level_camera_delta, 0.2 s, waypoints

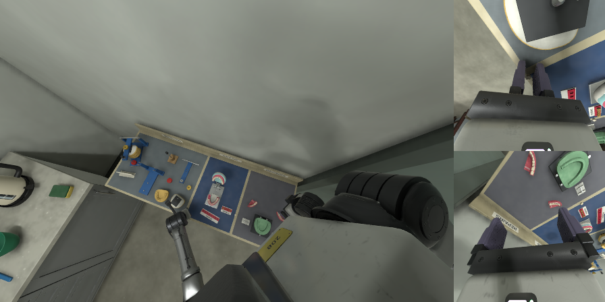R 289 739 6, 0 100 0, -76 0 -65, 94. L -249 943 -35, -9 98 15, 85 0 52, 17. Base. Camera 961, 0 94 35, 100 0 0

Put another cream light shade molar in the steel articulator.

L500499500500500500483 B500500500
